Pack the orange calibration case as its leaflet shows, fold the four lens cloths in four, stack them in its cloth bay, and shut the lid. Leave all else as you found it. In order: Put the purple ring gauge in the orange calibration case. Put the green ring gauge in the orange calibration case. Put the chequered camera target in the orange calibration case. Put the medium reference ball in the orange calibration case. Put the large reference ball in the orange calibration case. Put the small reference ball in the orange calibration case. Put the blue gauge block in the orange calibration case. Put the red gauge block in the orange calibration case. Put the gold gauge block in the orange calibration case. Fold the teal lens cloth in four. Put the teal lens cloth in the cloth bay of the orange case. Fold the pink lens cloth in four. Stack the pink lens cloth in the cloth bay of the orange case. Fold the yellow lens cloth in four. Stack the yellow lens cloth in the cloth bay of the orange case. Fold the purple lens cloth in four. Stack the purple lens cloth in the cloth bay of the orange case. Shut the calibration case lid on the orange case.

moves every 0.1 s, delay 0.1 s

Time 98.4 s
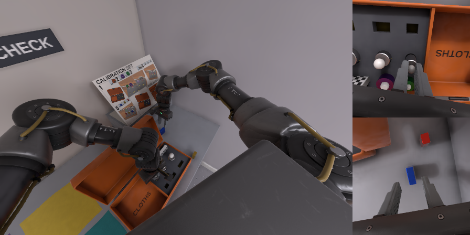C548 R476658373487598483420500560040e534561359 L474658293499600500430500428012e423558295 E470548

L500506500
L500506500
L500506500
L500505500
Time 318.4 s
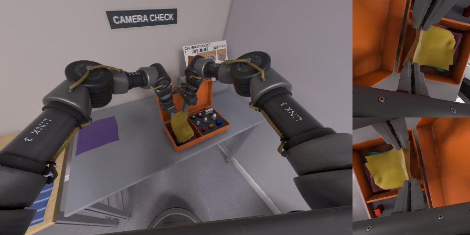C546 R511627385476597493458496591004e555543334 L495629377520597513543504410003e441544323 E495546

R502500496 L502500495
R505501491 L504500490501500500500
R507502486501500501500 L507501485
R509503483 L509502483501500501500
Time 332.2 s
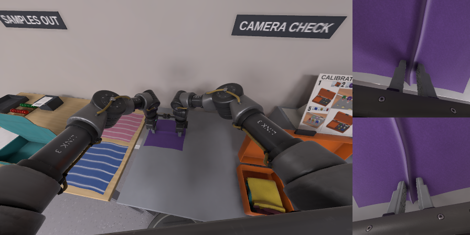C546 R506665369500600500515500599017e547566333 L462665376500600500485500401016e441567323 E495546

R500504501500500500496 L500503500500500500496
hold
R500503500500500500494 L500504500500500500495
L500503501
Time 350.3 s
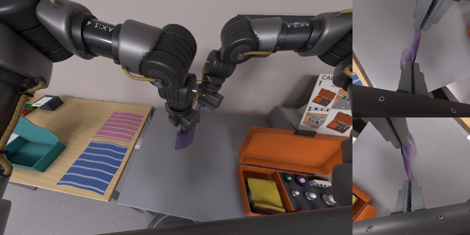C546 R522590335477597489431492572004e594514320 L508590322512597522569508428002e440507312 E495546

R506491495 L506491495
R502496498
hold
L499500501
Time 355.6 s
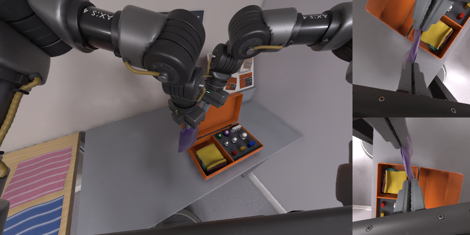C546 R524587334478597488432493573004e597510317 L510587321513597522568508427002e443504310 E495546

B500500482
B500500482
B500500482
B500500482
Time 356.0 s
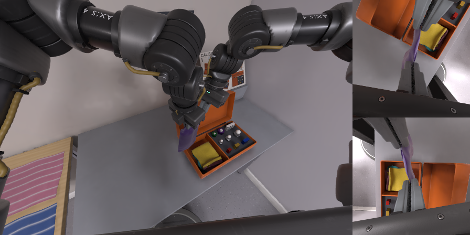C546 R524587334478597488432493573004e596510318 L510587321513597522568508428002e442504309 E495546

B500500483
B500500484
B500500484
B500500485
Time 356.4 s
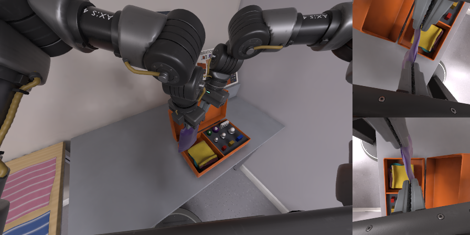C546 R524587334478597488432493573004e596510318 L510587321513597522568508428002e442504309 E495546

B500500486
B500500488
B500500488
B500500489
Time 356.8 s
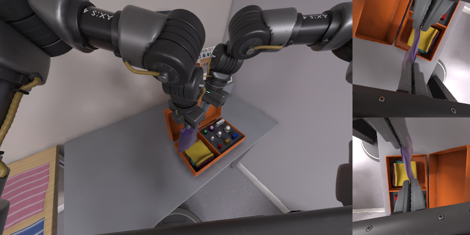C546 R524587334478597488432493573004e597510318 L510587321513597522568508427002e442504309 E495546

B500500491
B500500493
B500500494
B500500495
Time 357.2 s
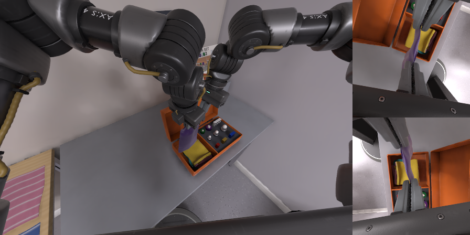C546 R524587334478597488432493573004e597510318 L510587321513597522568508427002e442504309 E495546

hold
hold
hold
hold
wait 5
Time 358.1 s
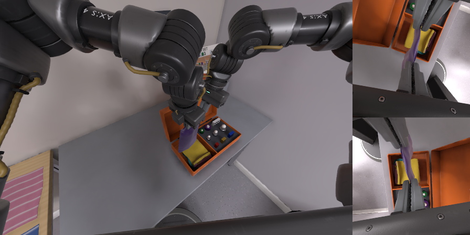C546 R524587334478597488432493573004e597510317 L510587321513597522568508427002e443504310 E495546

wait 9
R503500498 L502500498
R506500496500501500500 L506500497500501500500
R512500493500503500500 L511500494500502500500
R517501490500503500500 L516501492500504500500
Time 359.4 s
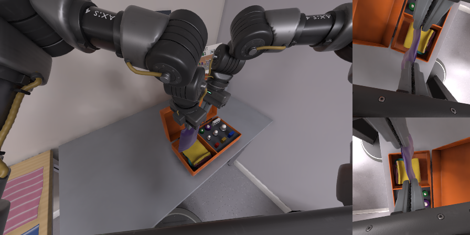C546 R525587333478597489432493573004e599511317 L512587320513597522568508427002e444504309 E495546

R521501488500504500500 L519501489500504500500
R524501487500504500500 L522501488500505500500
R524501486500505500500 L522501488500505500500
R524501486499505500500 L522501488500505500500
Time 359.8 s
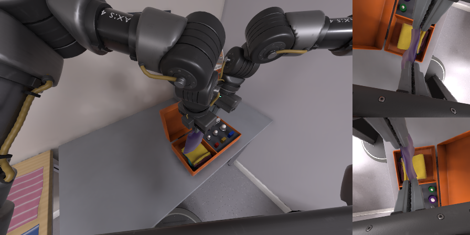C546 R533587328477597490436492577004e606512313 L519587316514597521564508423002e450504309 E495546

R522501487499504499500 L520501489500504500500
R520501489499504499500 L518501490500504499500
R514501491 L513501493
R509500494500502500500 L509500496500502500500
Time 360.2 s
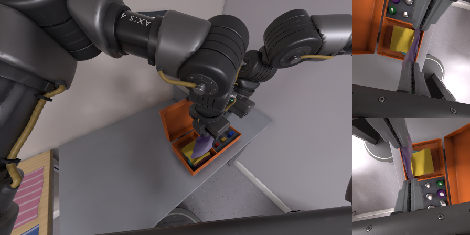C546 R542588323477597491441493580004e617514308 L527588312516597521559508420002e458505307 E495546

R504500497 L504500498
hold
hold
hold
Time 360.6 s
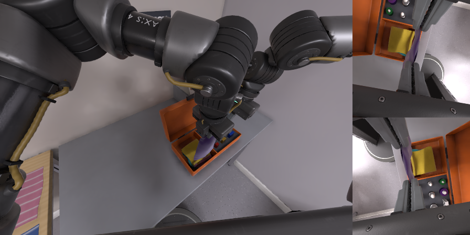C546 R543588322476597491442493581004e618514307 L528588311515597520558508419002e459505307 E495546

hold
hold
hold
hold
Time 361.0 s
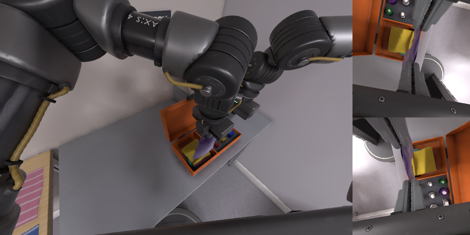C546 R543588322476597491442493581004e618514307 L528588311515597520558508419002e459505307 E495546

hold
hold
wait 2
R500502500 L500503500500500499500
R500506500 L500507500
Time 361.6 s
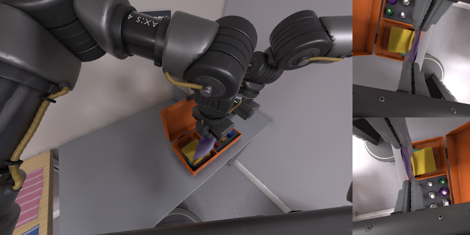C546 R543588322476597491442493581004e618514307 L528588311515597520558508419002e459505307 E495546

R500512501 L499512500
R499515501e499505504 L499515501499500500500
R499517501 L499517501
R499516501 L499516501
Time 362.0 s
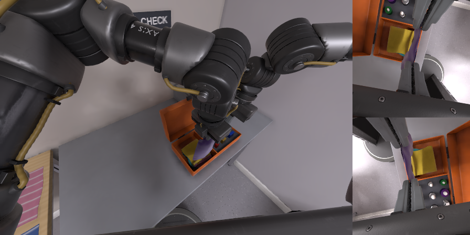C546 R543592323477597491442493581004e618516308 L528592312516597520559507419002e459508308 E495546

R498513503 L497513503
R496510506 L496510506
R492508510 L492509510e492504504
R489508514 L489508514
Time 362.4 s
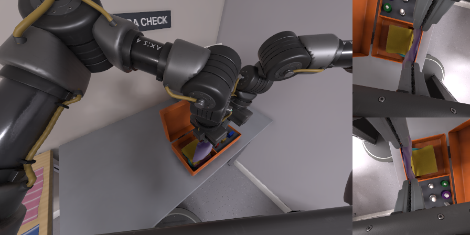C546 R542597324476597491442493581004e617519310 L527597313516597519559507419002e459512311 E495546

R488508517 L487508516
R487509517 L487509517
R487511517 L487511518
R487512517 L488512518
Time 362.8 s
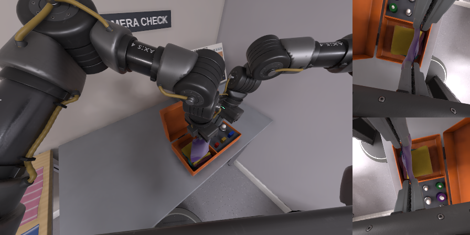C546 R538600330477597491441494581004e612521315 L523600319516597519559506419002e455514313 E495546

R488513518500501500500 L488513518
R488515517 L488514517500500499500
R488517517500500499500 L487517516
R488518517e482508512 L487518516
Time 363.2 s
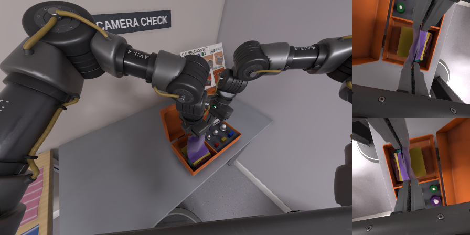C546 R533605336477597491442494581004e606524320 L519605326516597519559506419002e450518316 E495546

R488519517e483508511 L488519516
R489520516e484510510 L489520516
R490520515 L490520515
R490519514 L490519514
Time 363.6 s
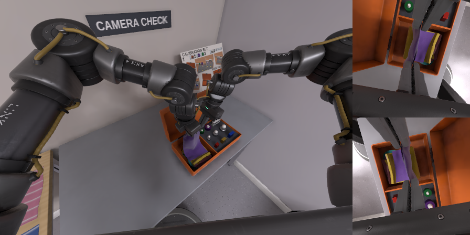C546 R529613343478597490441495581004e599528324 L514613332517597519559506419002e445524319 E495546

R490517513 L490517513
R491516512 L491516512e494509503
R492513511 L492513511
R493511509 L493511509
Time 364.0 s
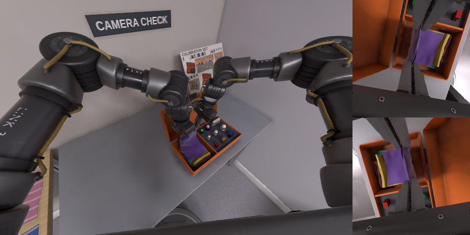C546 R525620348477597490441494581004e593532327 L510620337517597519559506419002e442529320 E495546

R494508508 L494508508
R495506507 L495506507
R497503504 L497503504
hold
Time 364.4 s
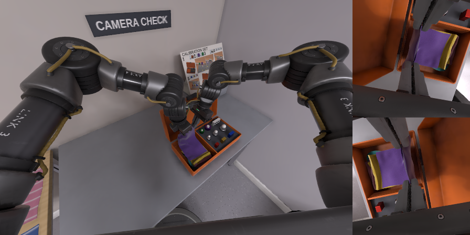C546 R523623352477597490442494581004e589535329 L508623341517597519559506419002e441531321 E495546

hold
hold
hold
R503501496 L503501496
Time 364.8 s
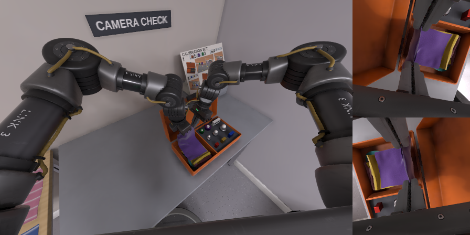C546 R523624352477597491442494581004e589535329 L507624341517597519559506419002e440532321 E495546

R506502492 L505502492
R509504487 L509504488
R511505485500500501500 L511505486500500501500
R512508483 L512508483501500501500
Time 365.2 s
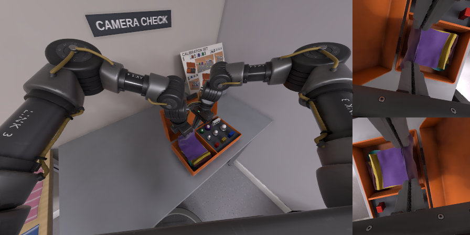C546 R525625349477597491441494581004e592535328 L509625339517597519559506419002e442532321 E495546

R513510482501500501500 L512510482
R513512481 L513512482501500501500
R513514481501500501500 L513514482501500501500
R513517481e516509495 L513517482
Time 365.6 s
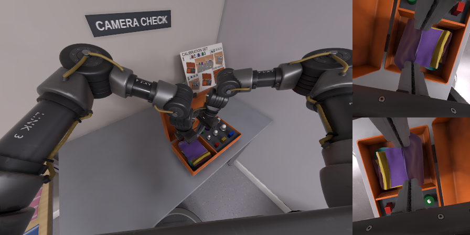C546 R530629342476597492442492581004e601539326 L515629331515597521559508419002e450536321 E495546

R513519483501500501500 L512519483501501501500
R512521484501500501500 L510520485502501501500
R510523486501500501500 L509523487
R509523488501500501500 L508523489501500501500
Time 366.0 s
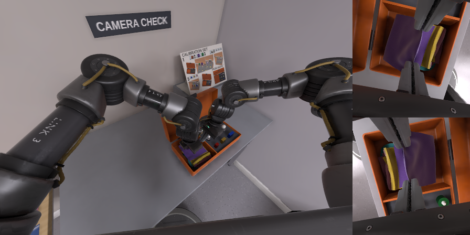C546 R535637335475597493442490581004e606545324 L519637325514596522558510419002e457542320 E495546

R508523490502500501500 L507523491501500501500e512526499
R506523491 L505523493e508529500
R505522493e503510500 L504523494501500500500e505530500
R503521496501501501500e502513499 L502521496501500501500e504528499
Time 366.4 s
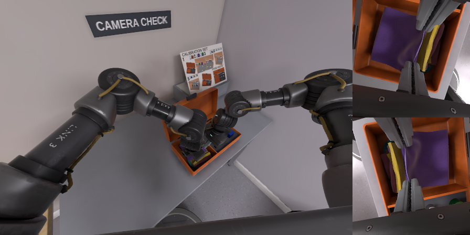C546 R537645332474596495442488580004e609550323 L522645322514596523558511419002e460550320 E495546

R502520497e503516498 L501520498502500501500e503525499
R501518498501500501500 L500518499
R501515500 L500516500
R501513500501500500500 L500513500
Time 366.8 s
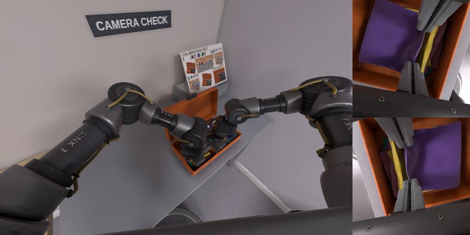C546 R538653330473596496442487581004e610555323 L522653321512596525558514420002e462559320 E495546

R500510500 L499510501
R499506500501500500500
hold
L500500500501500501500
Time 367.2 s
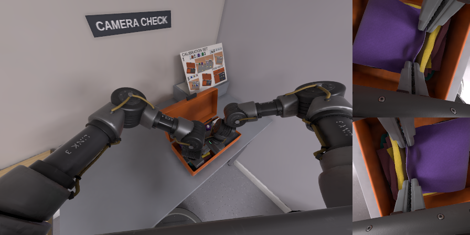C546 R538657330473596497442486580004e610559323 L522657321513596525558514420002e462562319 E495546

hold
hold
hold
hold
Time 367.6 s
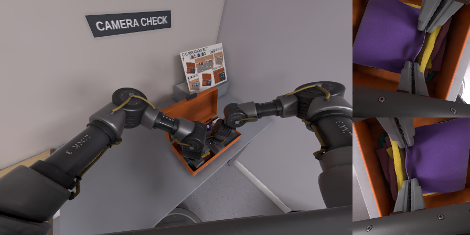C546 R538657330473596497442486580004e610559323 L522657321512596526558515420002e463562319 E495546

hold
R501499498500500500510 L501499498500500500510
R502499497500500500519 L502499496500500500520
R503498496 L503498495
R503497496 L503498496
R502496497 L502497497
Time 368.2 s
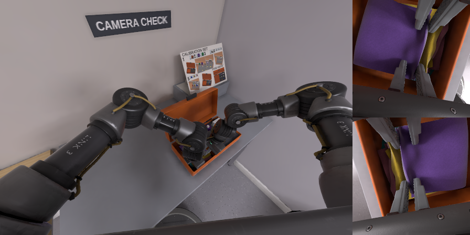C546 R539657330473596497442486580019e610558322 L523657320512596526558515420022e463562319 E495546

R501495498 L501495499
R500491500 L500490500
R499485500 L499485500
R498477501 L498477501
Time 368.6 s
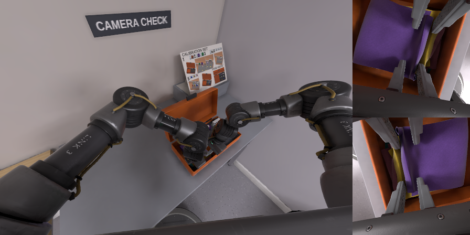C546 R540655329473596497442486580023e611557322 L523655319512596526558515420022e464561319 E495546

R497471503 L497471503
R496466505 L496465505
R496466506e498473500 L496466506e493471501
R496476504 L497476505
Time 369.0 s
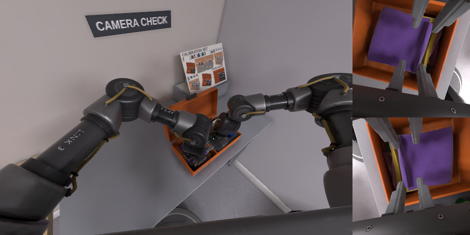C546 R539643330472596497442486580023e612548321 L522643321512596526558515420022e461551320 E495546

R498489502
hold
hold
L500500500
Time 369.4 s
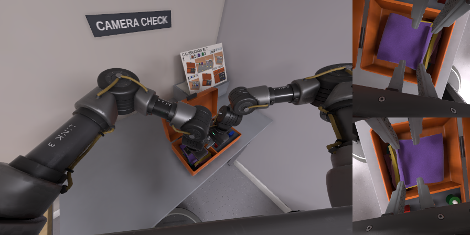C546 R538638331473596497442486580023e611545321 L522638322512596526558515420022e461548320 E495546

R500498499 L500498499
R500493499e501494500 L500493499e499493500
R500485500e501486500 L500485500e499485500
R500478500e500478500 L500478500e499478500
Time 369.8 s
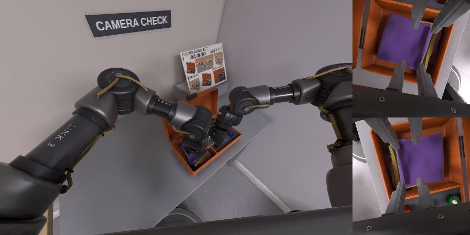C546 R538638331473596497442486580023e612545321 L522638321512596526558515420022e461548320 E495546

R500473499e501474499 L499473500e498474500
R500473499e501475499 L499473500e498474500
R500477500e500478500 L500477500e499478500
R499478500e500478500 L500478499e500479501
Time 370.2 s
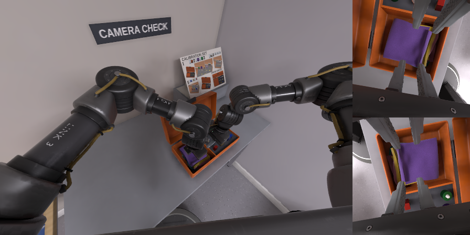C546 R538636331472596497442486580023e612544321 L522636322512596526558515420022e460546320 E495546

R499478500e500477500 L501477499e500477501
R500477500e500477500 L500476500e499476500
R500478500e500478500 L500478499e500478500
R500478500e500478500 L500479500e499478500
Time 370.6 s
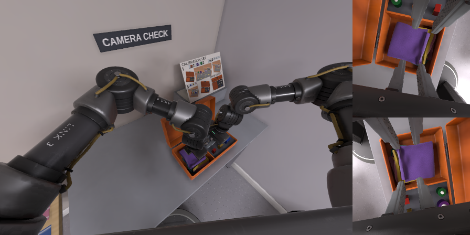C546 R538636331472596497442486580023e612544321 L522636322512596526558515420022e460547320 E495546

R500479500e500479500 L500480499e499479500
R500480500e500480500 L500481500e499480500
R500483500e500483500 L500483500e499482501
R500490500e499488501 L500490500e500488500
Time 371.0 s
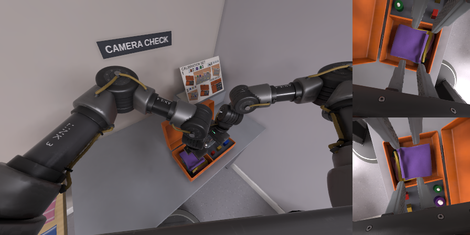C546 R538636331473596497442486580023e612543321 L522636322512596526558515420022e461546320 E495546

hold
hold
hold
hold
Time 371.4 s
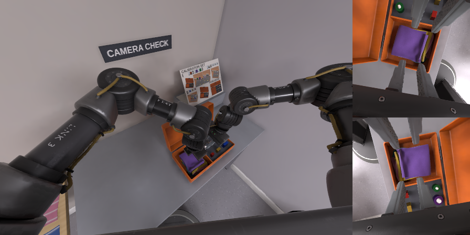C546 R538638331473596497442486580023e611545321 L522638322512596526558515420022e461548320 E495546

hold
R500494501501497500503 L493499500499501500500
R500488504502493499510 L486500500
R500480509502488498500 L476501501498502501500
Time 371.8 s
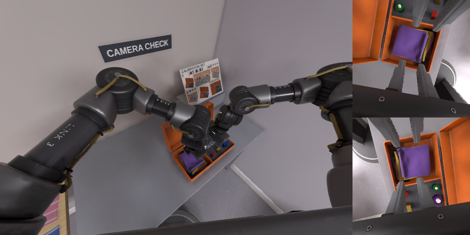C546 R538636331473596497440485579023e611544321 L520638322512596525557514419022e460547320 E495546

R499476513503485498510 L469502502497502502500
R499475516503483498500 L465501502497503502500
R499475516504482497506 L465502502497503502500
R498476517504482497500 L466502501497503502500
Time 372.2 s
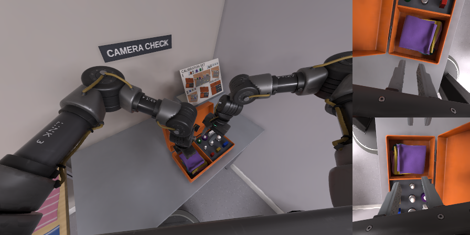C546 R538626337477597495423484562045e608535321 L507638322511597521554512417022e447547323 E495546

R497478517504482497507 L466502501497503502500e467497503
R497481518504483498500 L466501501497503502500e467496502
R496483519504483498507 L466501502497503502500e467497501
R496487519504482497500 L465502502497503502500e468497499
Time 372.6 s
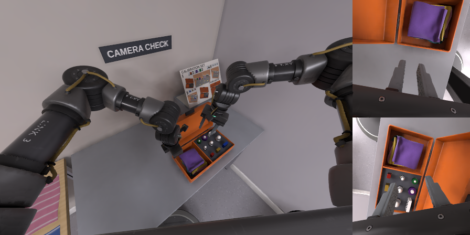C546 R537620343480598496412484544058e604531322 L496640323509598518551511415022e437548324 E495546

R495489519504482497505 L465502502497503502500e468498498
R495493520504482497500 L465502502497503502500
R494493521504483498505 L466500502497503502500
R493497521503483498500 L466502501497503502500
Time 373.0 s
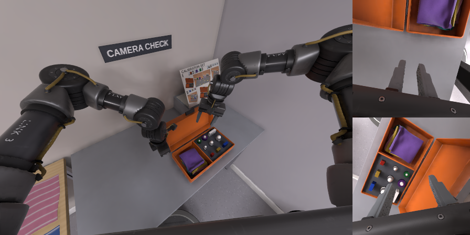C546 R536616351485599496403486520069e597526324 L482640324507599514547509412022e424547323 E495546

R492497522504482497506 L466502501497503502500
R491497523504482497500 L466502502497503502500
R490497524504483497505e473492505 L466502502497503502500
R490497525504483498500e472493505 L465501502497503502500
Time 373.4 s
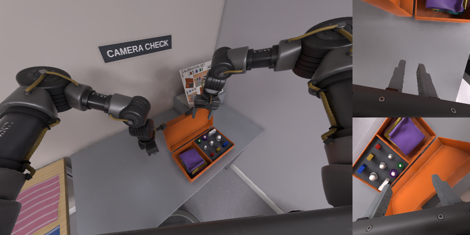C546 R532615360489599498401489496080e588524326 L469641325505599509543506410022e412547321 E495546

R489497526504482498505 L465501501497503502500
R488498527504482498500 L466502502497502502500
R487498528504483497505 L466502502497503502500e473497489
R486499529504483497500 L466502502497503502500e475496489
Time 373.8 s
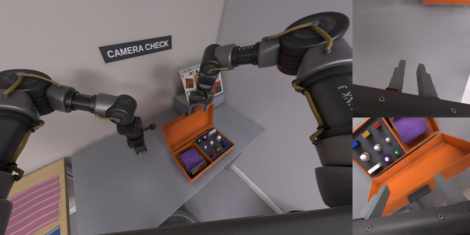C546 R528614370492600500404493472090e577522328 L456642326503600505539503408022e400547318 E495546

R486498529504483498504 L466501502497503502500e477495489
R486498528504484498500e471509504 L468501501497502502500
R488500525504485498500e473513504 L472501501498502502500
R490501519503489498500e478511502 L479501501498502501500
